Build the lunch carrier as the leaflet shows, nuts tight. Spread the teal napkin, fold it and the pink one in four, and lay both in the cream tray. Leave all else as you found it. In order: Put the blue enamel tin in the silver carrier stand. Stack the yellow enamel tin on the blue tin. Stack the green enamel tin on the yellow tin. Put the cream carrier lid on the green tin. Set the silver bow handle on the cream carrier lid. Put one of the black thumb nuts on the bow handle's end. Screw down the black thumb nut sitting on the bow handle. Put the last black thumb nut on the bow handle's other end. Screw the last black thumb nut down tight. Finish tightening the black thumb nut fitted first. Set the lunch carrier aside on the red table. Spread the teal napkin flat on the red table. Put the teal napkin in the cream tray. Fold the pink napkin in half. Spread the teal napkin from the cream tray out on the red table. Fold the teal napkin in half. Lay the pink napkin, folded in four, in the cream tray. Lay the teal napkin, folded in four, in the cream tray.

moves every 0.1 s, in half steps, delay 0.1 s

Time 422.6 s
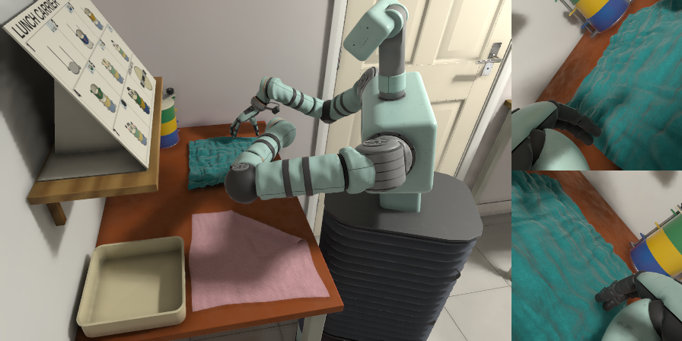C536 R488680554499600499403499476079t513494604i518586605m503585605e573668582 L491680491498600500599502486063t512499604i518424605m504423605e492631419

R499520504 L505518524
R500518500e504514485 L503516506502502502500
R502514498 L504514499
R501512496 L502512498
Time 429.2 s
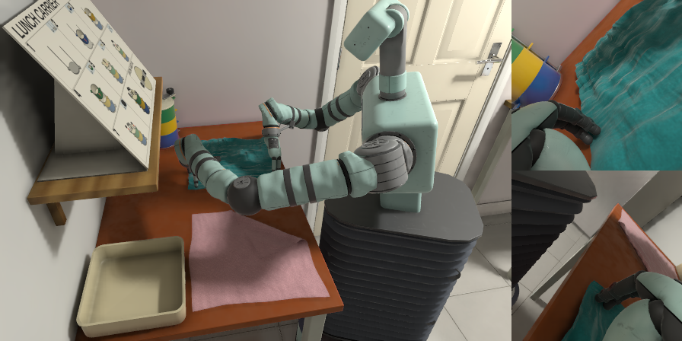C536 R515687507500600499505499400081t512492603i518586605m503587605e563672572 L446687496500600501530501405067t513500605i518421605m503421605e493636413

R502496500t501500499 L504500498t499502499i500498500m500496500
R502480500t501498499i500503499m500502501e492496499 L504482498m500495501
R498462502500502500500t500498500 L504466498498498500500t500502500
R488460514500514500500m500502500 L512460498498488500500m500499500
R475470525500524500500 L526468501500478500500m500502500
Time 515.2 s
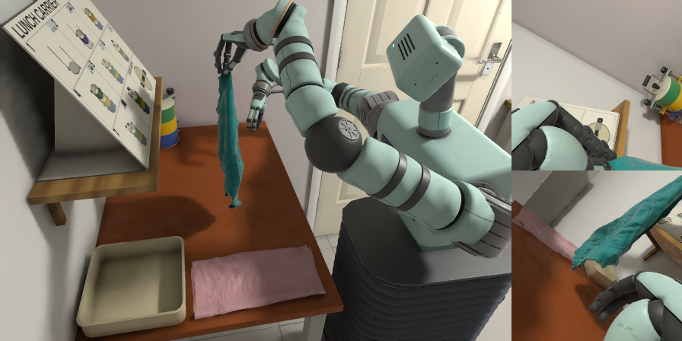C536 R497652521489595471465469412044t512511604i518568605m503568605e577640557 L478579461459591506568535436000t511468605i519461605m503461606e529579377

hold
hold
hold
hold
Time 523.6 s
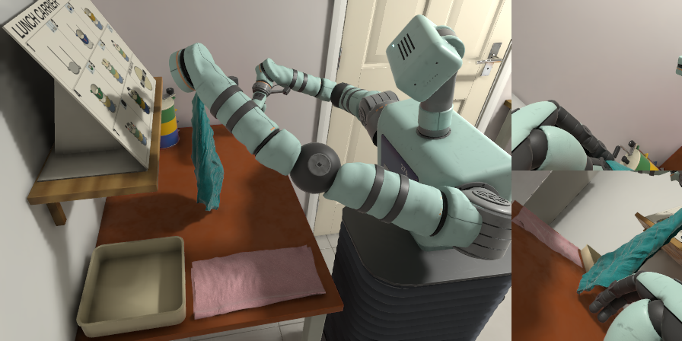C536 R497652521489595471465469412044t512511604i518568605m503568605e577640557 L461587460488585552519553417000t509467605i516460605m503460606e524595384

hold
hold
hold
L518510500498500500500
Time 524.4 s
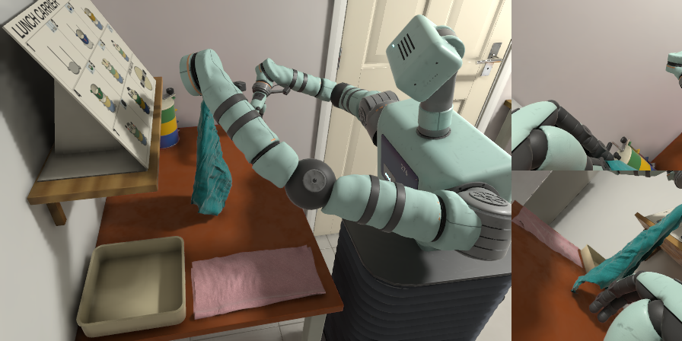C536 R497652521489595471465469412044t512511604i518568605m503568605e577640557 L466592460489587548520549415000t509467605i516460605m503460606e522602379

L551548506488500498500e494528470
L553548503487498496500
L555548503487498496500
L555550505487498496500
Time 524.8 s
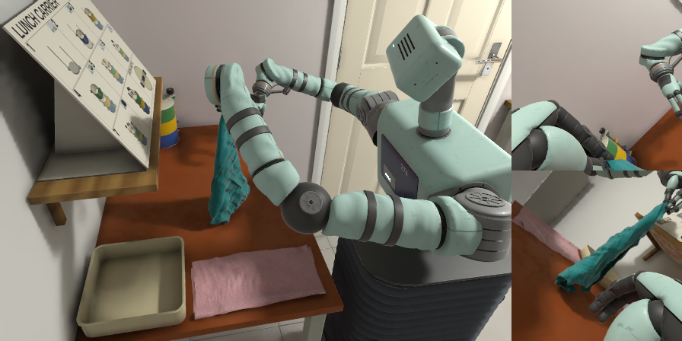C536 R497652521489595471465469412044t512511604i518568605m503568605e577640557 L477604462490592539521540411000t509467605i516460605m503460606e520609371

L557550505487498496500
L559550507485498496500
L557550507485498496500
L557550505487498496500
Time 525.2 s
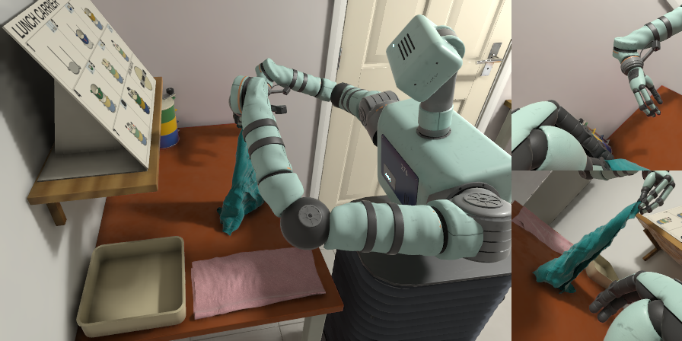C536 R497652521489595471465469412044t512511604i518568605m503568605e577640557 L489616463492595529524530408000t509467605i516460605m503459606e520613367

R499498496 L559550505488498498500
R489504491506498499500 L559548503490496497500
R480510486510496497500 L559548503492496497500
R474512483512496496500 L559550503492496497500
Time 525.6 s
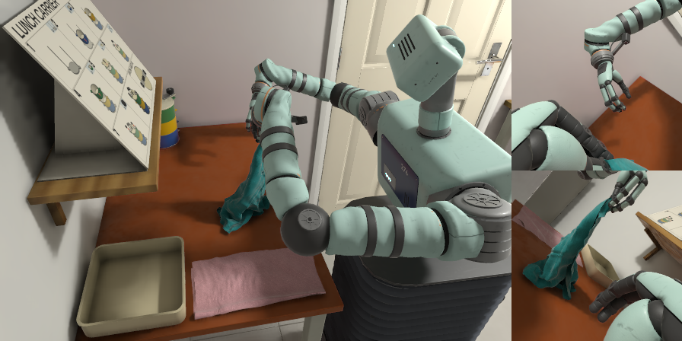C536 R496653520489596472465470411044t512511604i518568605m503568605e576639557 L501628465493598520527521406000t509467605i516460605m503459606e520616365

R469514482512496496500 L559550501492496497500
R469514482512496496500 L561548500492496497500
R469514482514496496500 L561548502494496497500
R469514480514496496500 L561548502494494497500
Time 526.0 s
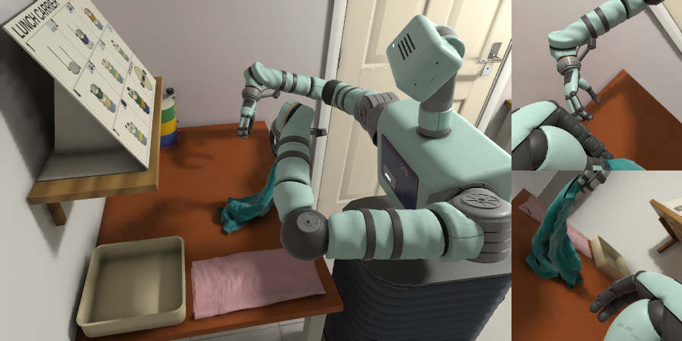C536 R489657517494598481467479408044t512511604i518568605m503568605e567636556 L514640465495599514531515406000t510467605i516460605m503459606e520618365

R471514481512498498500 L557546501494494497500
R474514483510498499500 L546536500494496497500
R478510485508498497500 L534526500
R489504491506498499500 L518512500
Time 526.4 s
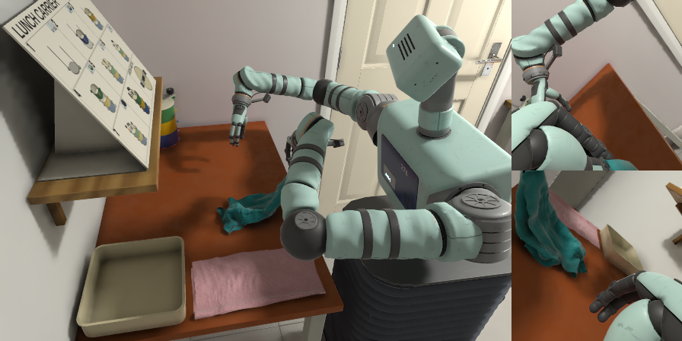C536 R483661513497599489469489405044t512511604i518568605m503568605e558635554 L526650466496599509535510407000t510467605i516460605m503459606e520621368

L508502499498500500500
hold
hold
R502496498 L502496498
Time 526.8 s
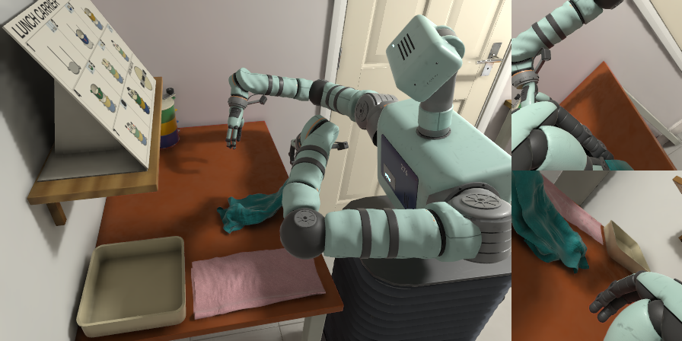C536 R481662512497600492470491405044t512511604i518568605m503568605e556635553 L528652466496600508535509407000t510467605i516460605m503459606e521621369

hold
L500496498
L500496498
hold
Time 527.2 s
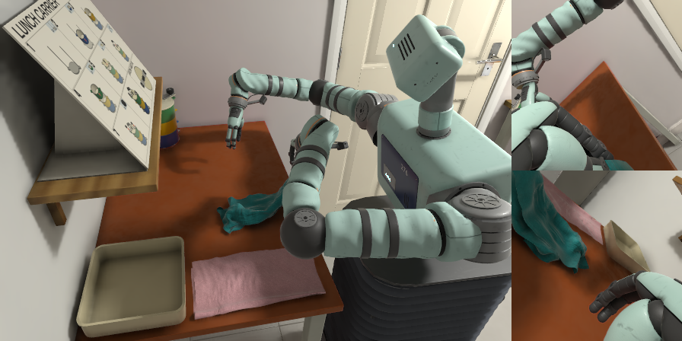C536 R481662512497600492470491405044t512511604i518568605m503568605e556635553 L528652466497600508535509407000t510467605i516460605m503459606e521621369

hold
R503504479502496500500t500504500i500497500m500497500
R503512457502490500500t500503500i500499500m500499500
R501516441502486500500t501507499i500496500m500498499
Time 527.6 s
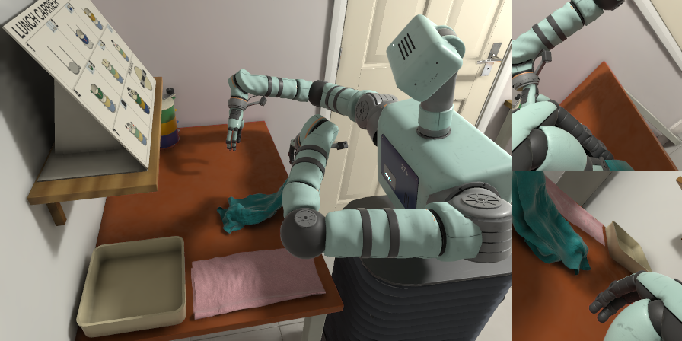C536 R481663509497600493472492404042t512512604i518567605m503567605e555635553 L527652466496600508535509407000t510467605i516460605m503459606e521621369

R502520433502484500500t500503500i500497500m500497500
R501520431504484499500t500503500i500498500m500498500
R501520431504484499500t500500501
R501520429502484500500t500502500i500499500
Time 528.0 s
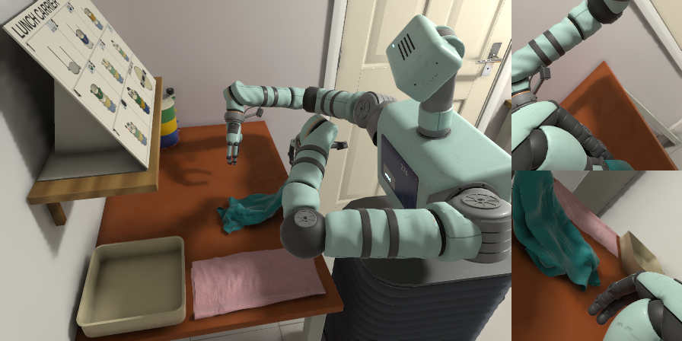C536 R481668495499600495484495401035t513516604i518564605m503564605e549639548 L527652466497600508535509407000t510467605i516460605m503459606e520621369

R503522429502484500500t500506499i500496500m500498500
R503522431504484501500t500499500i500499500m500499500e463532462
R501520431504484501500t500498500m500499500
R501520431502484500500
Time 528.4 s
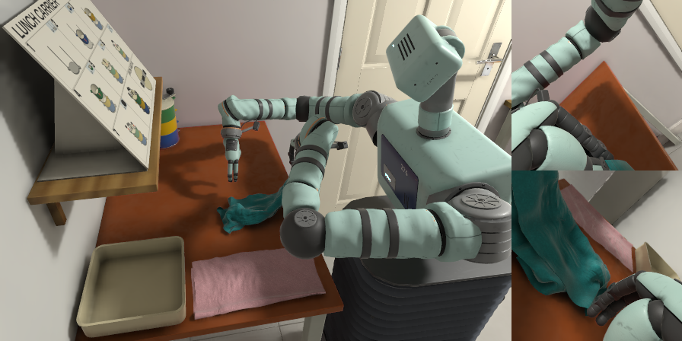C536 R481674480500600498496498400031t513519604i518562605m503563605e541645541 L527652466497600508535509407000t510467605i516460605m503459606e520621369

R502522435502484500500
R501526447502488500500
R501528464500492500500
R504528481500496500500
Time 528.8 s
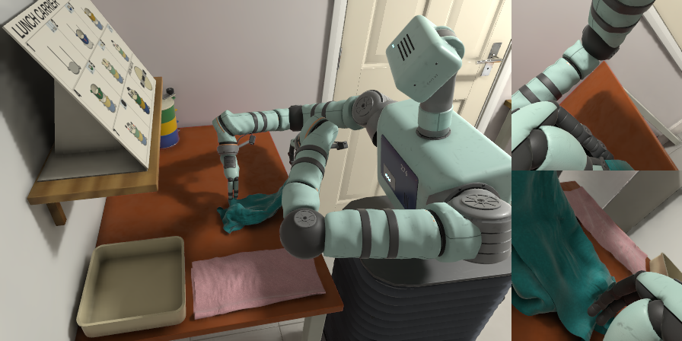C536 R481680468501600499507499400034t513516604i518563605m503563605e534650533 L527652466497600508535509407000t510467605i516460605m503459606e520621369

R503526494
R502520500
R502512500
R502504498500500502500
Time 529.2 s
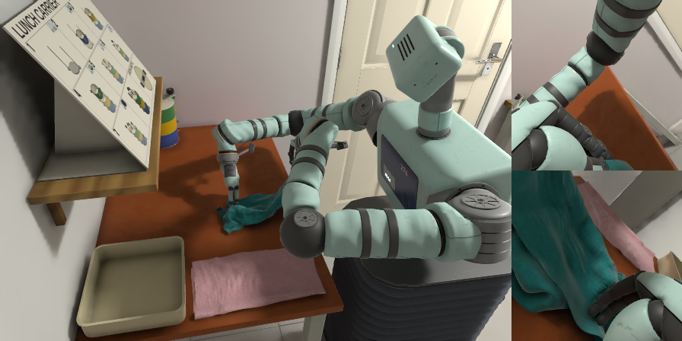C536 R481686467501600499508499400034t513516604i518563605m503563605e535653531 L527652466497600508535509407000t510467605i516460605m503459606e520621369

R502500498
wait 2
Rt500504500i500496500m500496500
hold
Rt500504500
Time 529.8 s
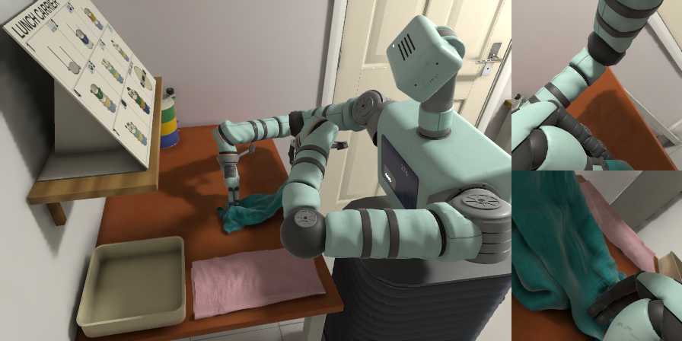C536 R481686466500600499508499400033t513516604i518562605m504562605e535654531 L527652466497600508535509407000t510467605i516460605m503459606e520621369

Rt500504500i500496500m500496500
Rt500504500m500496500
Rt500504500i500496500
Rt500504500i500496500m500496500
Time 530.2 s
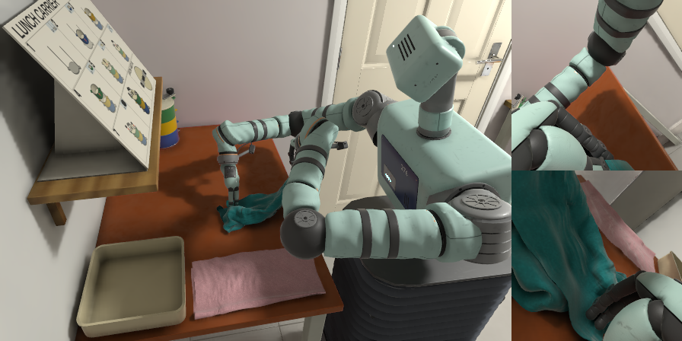C536 R481686466500600499508499400023t513521604i518557605m504556605e535654531 L527652466497600508535509407000t510467605i516460605m503459606e520621369

Rt500504500m500497501
Rt500504500i500497500m500497501
Rt500504500i500496500m500496500
Rt500504500m500496500
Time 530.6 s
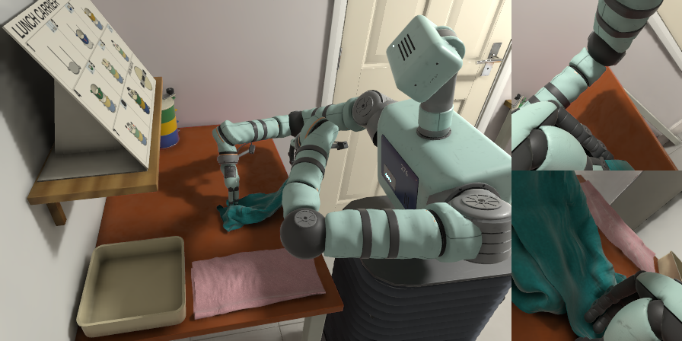C536 R481686466500600499508499400015t513526604i518554605m504552605e535654531 L527652466496600508535509407000t510467605i516460605m503459606e520621369

Rt500504500i500496500m500496500
Rt500504500i500496500m500496500
Rt500504500i500496500m500496500
Rt500505500i500496500m500496500
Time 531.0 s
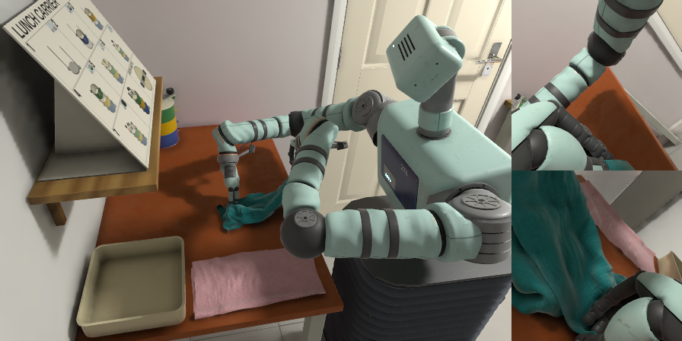C536 R481686466500600499508499400007t513530605i518550605m504548605e535654531 L527652466497600508535509407000t510467605i516460605m503459606e520621369

Rt500505500i500496500m500496500
Rt500505500i500496500m500496500
Rt500506500i500495500m500495500
Rt500507500i500495500m500495500
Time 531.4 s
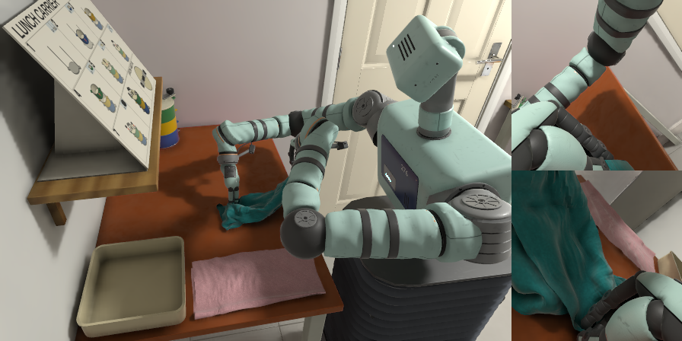C536 R481686466500600499508499400000t513533605i518547605m504544605e535654531 L527652466496600508535509407000t510467605i516460605m503459606e520621369

Rt500506499i500494499m500494499
Rt500504498i500493498m500499499
Rt500510497m500495498
Rt501515496i499492497m501494498
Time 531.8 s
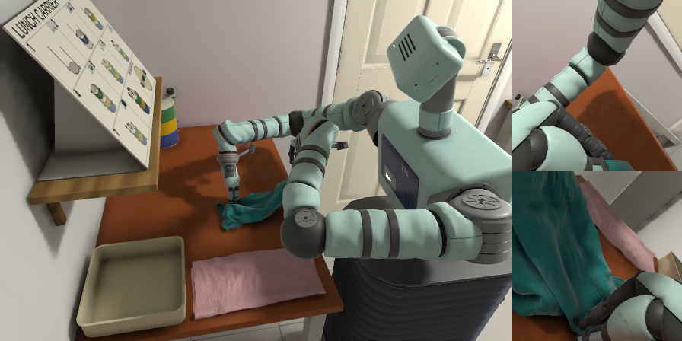C536 R481686466500600499508499400000t513532606i518544606m503542606e535654531 L528652466496600508535509407000t510467605i516460605m503459606e520621369

Rt501518495i498491497m501493498
hold
hold
Rt501515495i499493497m500494497
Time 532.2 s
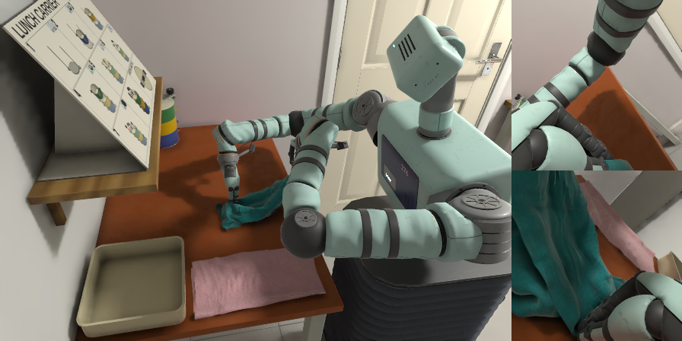C536 R481686466500600499508499400000t513536606i518541605m504541606e535654531 L528652466496600508535509407000t510467605i516460605m503459606e520621369

hold
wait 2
R501488504500502500500
R501474508500506500500
R501464510500508500500
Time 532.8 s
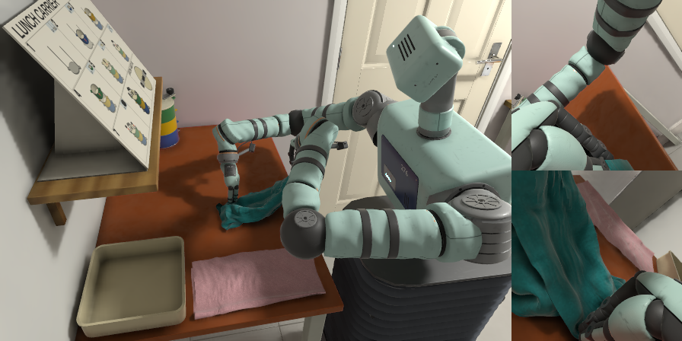C536 R481685467500600499507499400000t511536606i517540605m503540606e535653531 L527652466497600508535509407000t510467605i516460605m503459606e520621369

R501458510502508500500
R499456510502508500500
R500458512500508500500
R501464510500506500500
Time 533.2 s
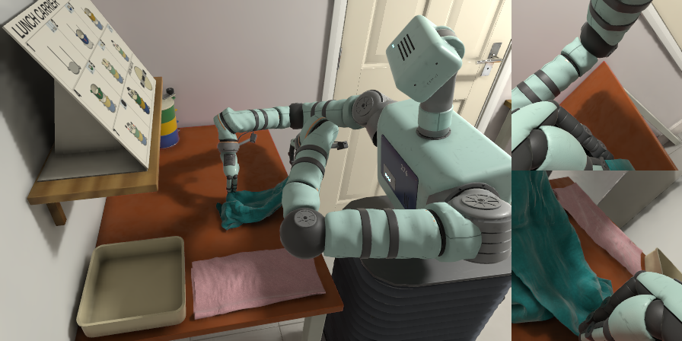C536 R480676470500600500501500400000t511536606i517540605m503540606e535648534 L527652466496600508535509407000t510467605i516460605m503459606e520621369

R501470506500504500500
R500482502
hold
hold
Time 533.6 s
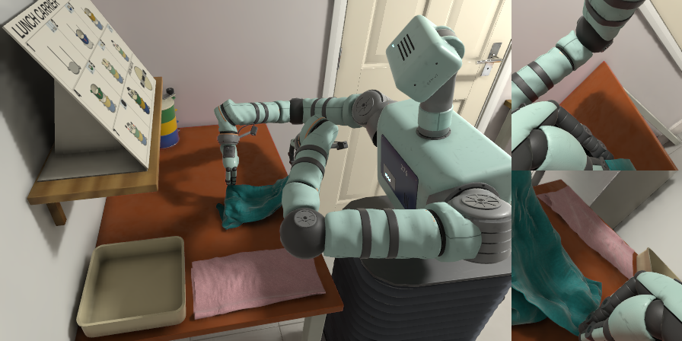C536 R480672471500600500498500400000t511536606i517540605m503540606e535645536 L527652466497600508535509407000t510467605i516460605m503459606e520621369

hold
R500482502498506500500 L493486489502496500500
R497466504496510502500e502494504 L481472476502492502500
R493450507494514503500e503490506 L472462467502488504500
R493442509492518503500 L467454462502484504500
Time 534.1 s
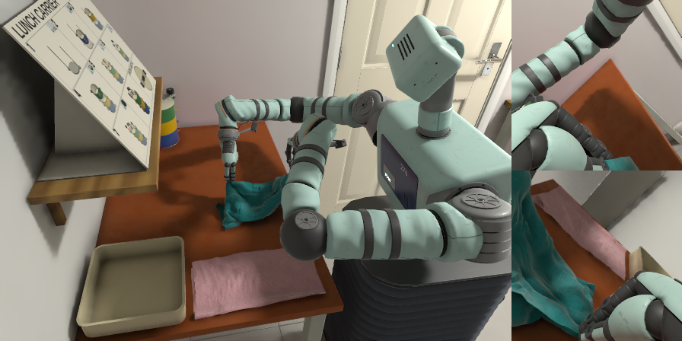C536 R479667472499600498493498400000t511536606i517540605m503540606e535644537 L524648463495599509539510408000t510467605i516460605m503459606e520619366

R493438509493518505500 L465452460501484504500
R491440509493518505500 L465452460501484504500
R491440509490518503500 L465452460502482504500e504478465
R491438509492518503500 L462452458503482506500
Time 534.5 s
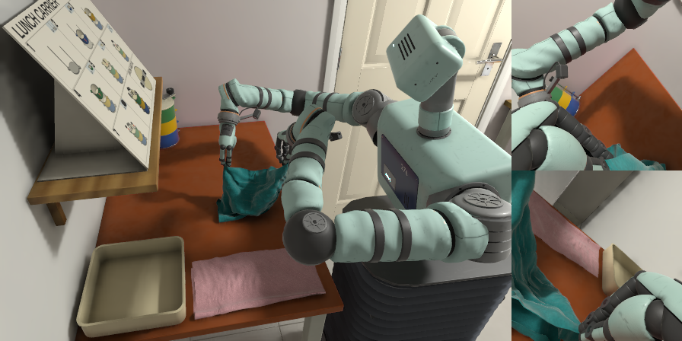C536 R476654474495600492479491403000t511536606i517540605m503540606e536639540 L516638454492599510550513414000t510467605i516460605m503459606e521612359

R491438507493518505500 L463454460503484506500
R489438509493518507500 L461454461503484506500
R489442509493518505500 L459454463503482506500
R487442510493518505500 L457456465503482506500
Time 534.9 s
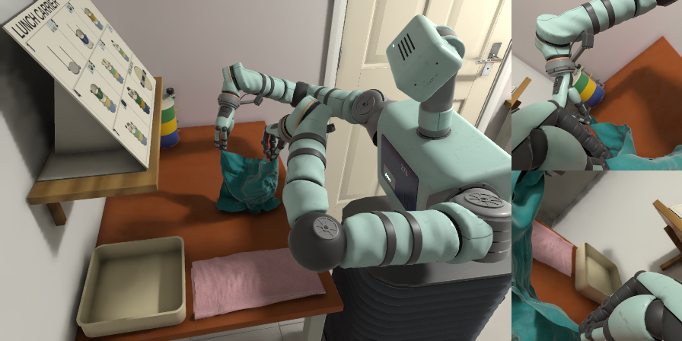C536 R474641476490599487466485407000t512536606i517540605m503540606e537633542 L507629446486599511560517421000t510467605i516460605m503460606e522607351

R485442508493520507500 L454460468503480508500
R483442508495520507500 L452460468503480510500
R483442508495518509500 L450462468503480510500
R483444506493518509500 L450462468503480510500
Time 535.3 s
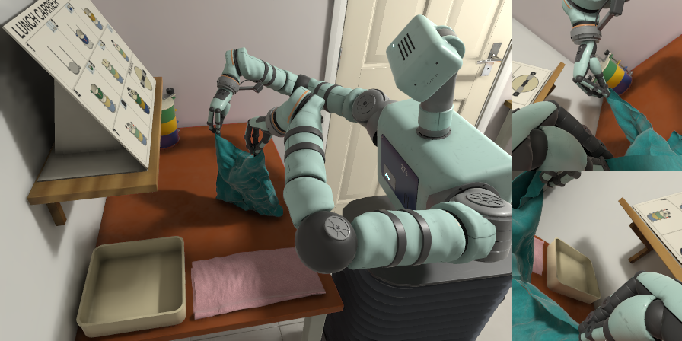C536 R469629478484597484454479414000t512536606i517540605m503539606e537627544 L496620439479597510569522431000t510467605i516459605m503460606e524602346

R481444506493518509500 L450462470503480510500
R481444508495520509500e489484493 L450462470503480510500
R483444508495520509500 L450464470501480510500
R483444506495518507500 L450464470503480510500
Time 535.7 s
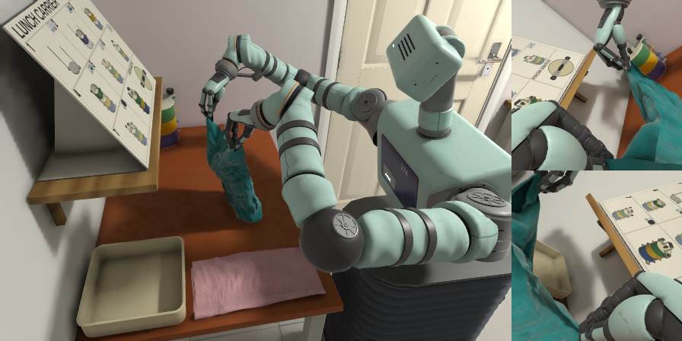C536 R464617480476595483444471422000t512536605i517540605m503539606e536622543 L484612432472596509577528443000t510467605i516459605m503460606e525598344

R483444506495518507500 L450462470503480510500
R483446506495518509500 L452464472503482510500i501510496
R487456506495516509500 L463470477503484510500
R490468503497512504500 L474478483501488506500
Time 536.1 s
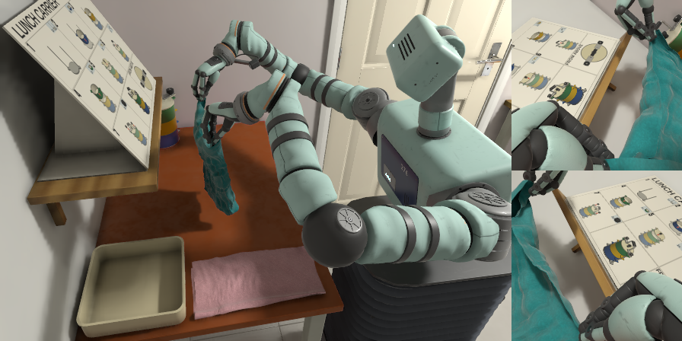C536 R460606482468593482436465432000t512536606i517541605m503539606e534617542 L472605426465593506583534455000t511467605i518459605m503460606e526596344

R496480502498506502500 L487486490501494504500
Li496507497
R504496498
hold
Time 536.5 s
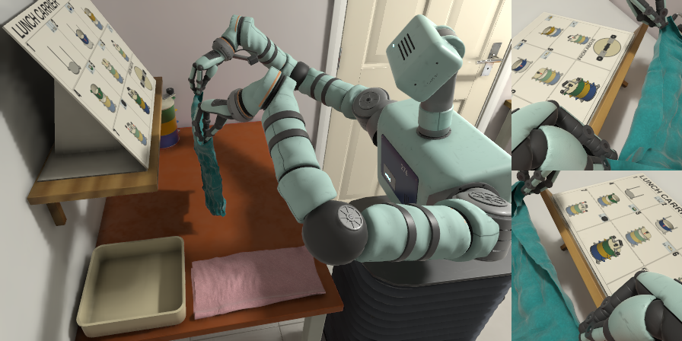C536 R458603483466593482433463435000t512536606i517541605m503539606e533615542 L469603425462592505583536459000t511466605i519461605m503460606e526595345

Li498508496
hold
hold
L506498499
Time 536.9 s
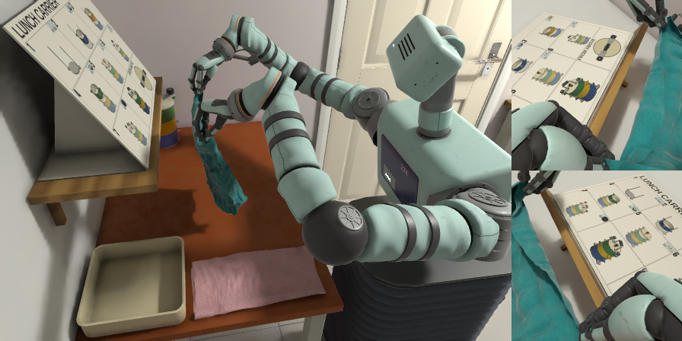C536 R459603483466593482433463435000t512536606i517541605m503539606e533615542 L469603425462592505583537459000t510466605i517460605m503460606e526595345

hold
hold
hold
hold
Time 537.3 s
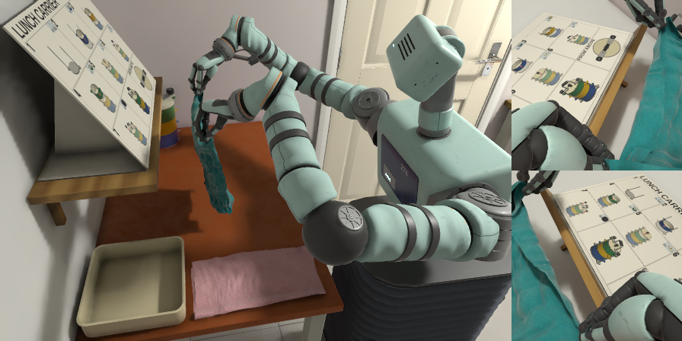C536 R459603483466593482433463435000t512536606i517541605m503539606e533615542 L470603425462592505583537459000t510466605i517460605m503460606e526595345

hold
hold
hold
hold
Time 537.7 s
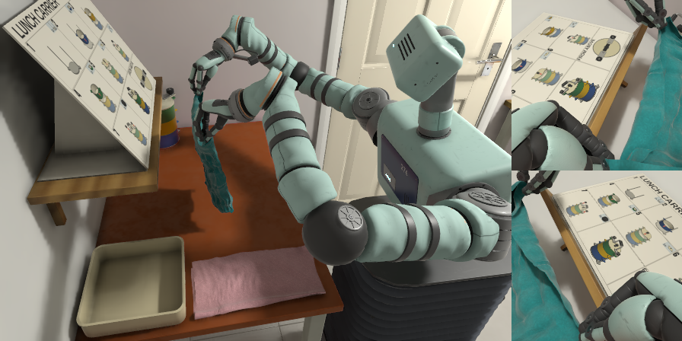C536 R459603483466593482433463435000t512536606i517541605m503539606e533615542 L470603425462592505583537459000t510466605i517460605m503460606e526595345

hold
hold
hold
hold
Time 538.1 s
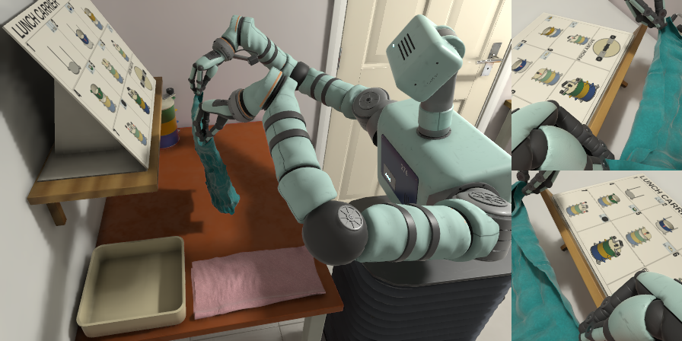C536 R459603483466593482433463435000t512536606i517541605m503539606e533615542 L470603425462592505583537459000t510466605i517460605m503460606e526595345

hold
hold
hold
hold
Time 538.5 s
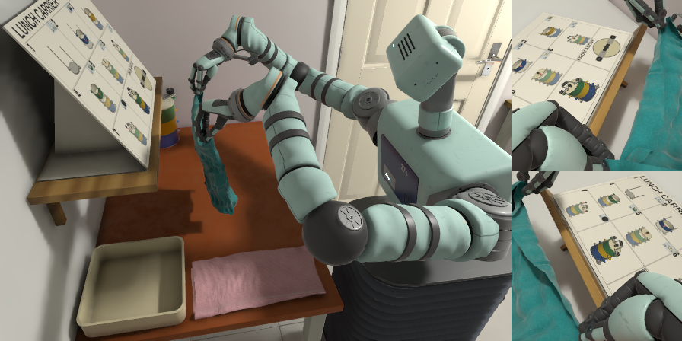C536 R459603483466593482433463435000t512536606i517541605m503539606e533615542 L470603425462592505583537459000t510466605i517460605m503460606e526595345

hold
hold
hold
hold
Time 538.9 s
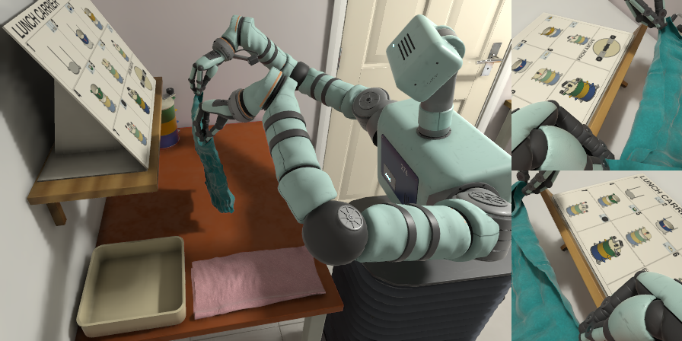C536 R459603483466593482433463435000t512536606i517541605m503539606e533615542 L470603425462592505583537459000t510466605i517460605m503460606e526595345

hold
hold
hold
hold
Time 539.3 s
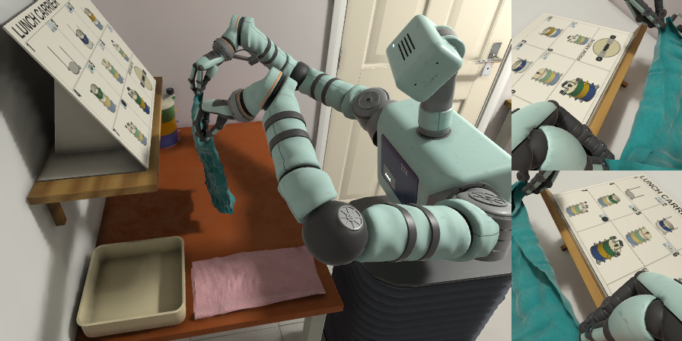C536 R459603483466593482433463435000t512536606i517541605m503539606e533615542 L470603425462592505583537459000t510466605i517460605m503460606e526595345

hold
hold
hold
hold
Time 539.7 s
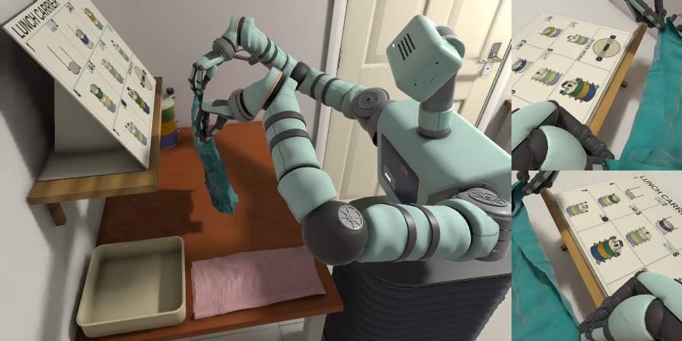C536 R459603483466593482433463435000t512536606i517541605m503539606e533615542 L470603425462592505583537459000t510466605i517460605m503460606e526595345

L501496496500506500500
R500498500500502500500 L501496496500516500500
R498498498498506500500 L499498494500524498500
R500498498498506500500 L497500492500530498500
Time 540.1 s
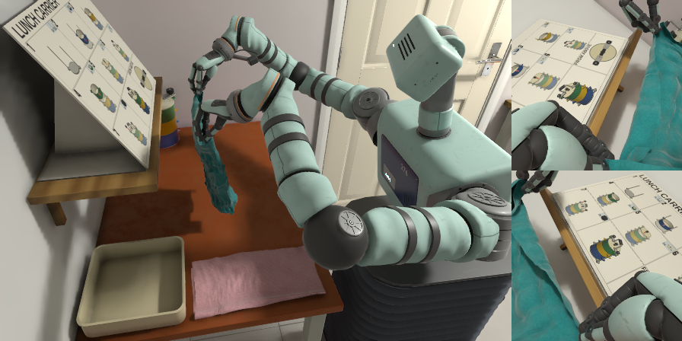C536 R458603483466592483433463436000t512536606i517541605m503539606e533615542 L469603425463593508580536452000t510466605i517460605m503460606e526596343

R500498500500506500500 L497500492500536498500
R498498500500506500500 L499500492500538498500
R498498498498506500500 L497498492502536500500i500509496
R498500498498508500500 L497498492500536500500
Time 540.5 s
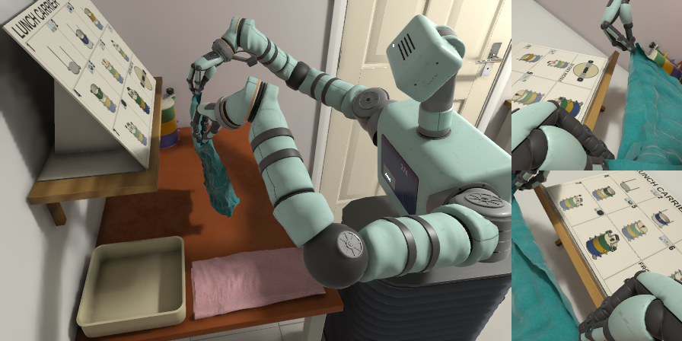C536 R457604483466592483430463440000t512536606i517541605m503539606e534615542 L468604424468593517565535432000t510466605i517460605m503459606e526601340

R498500500500508500500 L497498492500534498500
R498498500500506500500 L499498494500532498500
L499498496500526500500
R502498498498502500500 L499498496500516500500
